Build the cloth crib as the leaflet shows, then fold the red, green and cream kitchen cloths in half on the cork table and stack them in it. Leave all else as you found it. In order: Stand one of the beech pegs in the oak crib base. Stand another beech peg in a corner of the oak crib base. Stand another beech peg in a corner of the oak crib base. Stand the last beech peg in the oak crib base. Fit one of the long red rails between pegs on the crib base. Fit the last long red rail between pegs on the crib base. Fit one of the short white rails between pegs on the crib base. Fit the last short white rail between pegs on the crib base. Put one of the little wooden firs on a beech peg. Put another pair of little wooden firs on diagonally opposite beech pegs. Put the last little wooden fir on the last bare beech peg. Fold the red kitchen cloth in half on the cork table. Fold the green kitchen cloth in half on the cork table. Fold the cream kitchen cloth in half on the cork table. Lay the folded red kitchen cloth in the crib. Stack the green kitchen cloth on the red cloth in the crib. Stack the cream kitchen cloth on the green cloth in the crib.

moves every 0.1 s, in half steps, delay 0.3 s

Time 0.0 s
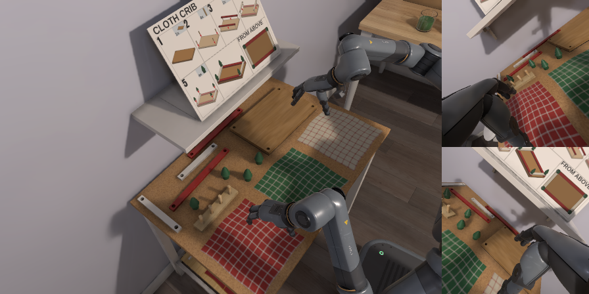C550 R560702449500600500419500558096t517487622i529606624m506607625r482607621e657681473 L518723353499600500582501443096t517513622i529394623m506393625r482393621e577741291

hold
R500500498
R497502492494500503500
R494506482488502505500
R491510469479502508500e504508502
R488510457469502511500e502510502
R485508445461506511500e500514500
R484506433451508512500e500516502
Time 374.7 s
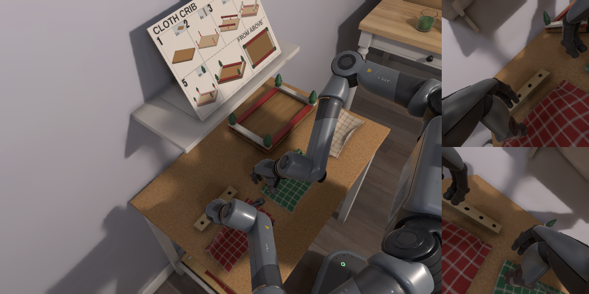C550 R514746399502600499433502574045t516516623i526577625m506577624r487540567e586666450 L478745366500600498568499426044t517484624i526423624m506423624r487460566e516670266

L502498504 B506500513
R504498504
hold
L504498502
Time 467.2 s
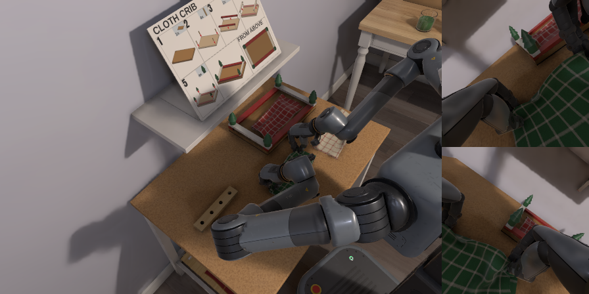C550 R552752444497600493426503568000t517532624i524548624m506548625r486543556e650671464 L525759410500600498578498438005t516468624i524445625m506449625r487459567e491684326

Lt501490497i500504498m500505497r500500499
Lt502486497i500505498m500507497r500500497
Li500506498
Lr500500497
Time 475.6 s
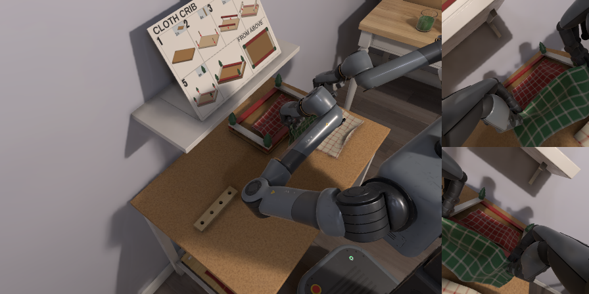C550 R580726484499600495432503573000t517532624i524548624m506548625r486543556e683649455 L547726453503600501568499427000t516466624i524449625m506450626r486457556e511703363

hold
hold
hold
hold
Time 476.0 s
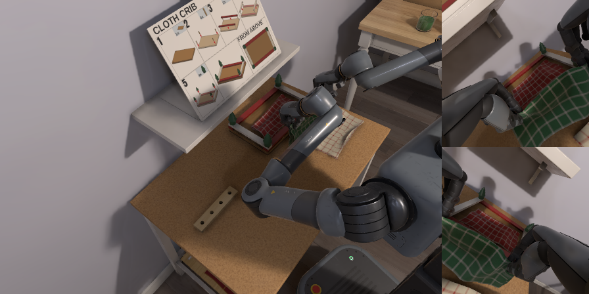C550 R580726485499600495432503573000t517532624i524548624m506548625r486543556e683649455 L547725453503600501568499427000t516466624i524449625m506450626r486457556e511703363

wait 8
R496496504502502502500e496492500 L498496504
R493492509e496490500 L495492506
R489486513502500502500e494496503 L489486511502500502500e495488506
R487484515502500502500 L485484515504500504500
R486480519504500504500 L484480519504500504500
R482480520504500504500 L484482521504500504500
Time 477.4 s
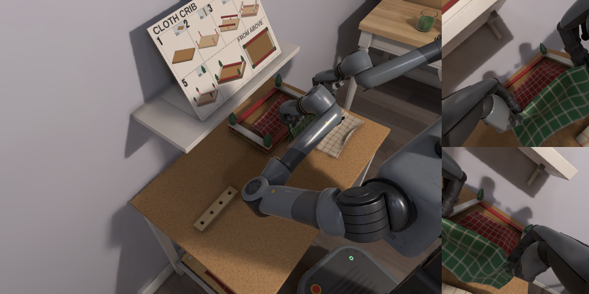C550 R579725486498600496432502573000t517532624i524548624m506548625r486543556e682648455 L546725454503600501568499427000t516466624i524449625m506450626r486457556e511703364

R480484522504500504500 L480484524504500504500
R478490524504500504500 L478490524
R476496526 L476496524502500502500
R474498526502500502500 L476498526504500504500
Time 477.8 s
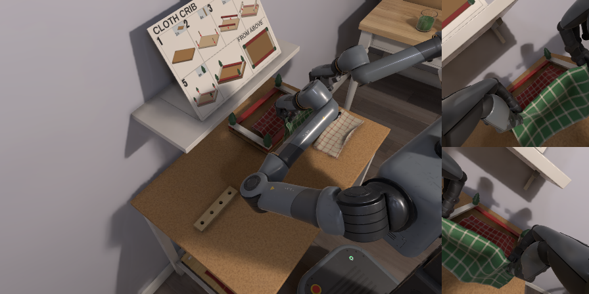C550 R575721490496600498432498573000t517532624i524548624m506548625r486543556e680648456 L543721458500600504568503427000t516466624i524449625m506450626r486457556e510700365

R474498526502500504500 L474498526
R476498526504500504500 L474498524502500502500
R476498526 L476498524504500502500
R476500524502500502500 L476500524
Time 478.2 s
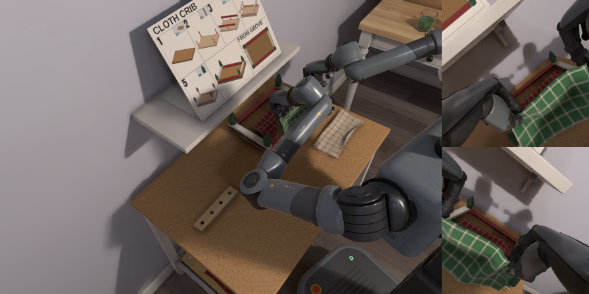C550 R569721496494600500432496573000t517532624i524548624m506548625r486543556e675650459 L537720465498600506568506427000t516466624i524449625m506450626r486457556e510698367

R478506522502500504500 L478506522502500502500e499488506
R481514518 L482512520
R487522513 L487522515502500502500
R491530511 L489530511
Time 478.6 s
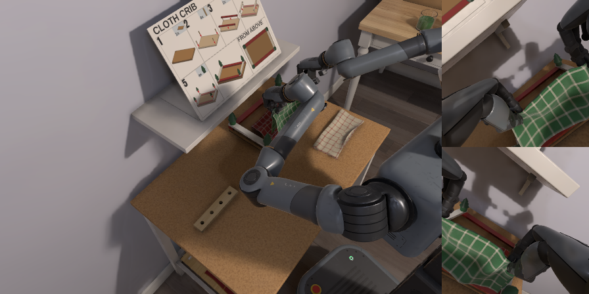C550 R564721502492600502432493573000t517532624i524548624m506548625r486543556e670651461 L531720470497600508568508427000t516466624i524449625m506450626r486457556e510696368

R489532511e482510506 L489534509
R487530513 L487530511
R487524513 L487524511
R491520511 L491518511
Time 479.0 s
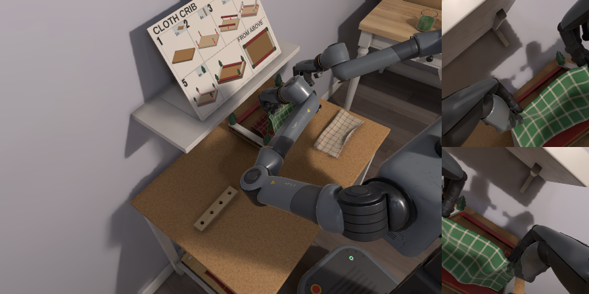C550 R562727505492600502432493573000t517532624i524548624m506548625r486543556e666654462 L529726473496600508568509427000t516466624i524449625m506450626r486457556e510697368

R493512507 L493514509
R494508504 L494508504
R496504502 L496506502
R498502502
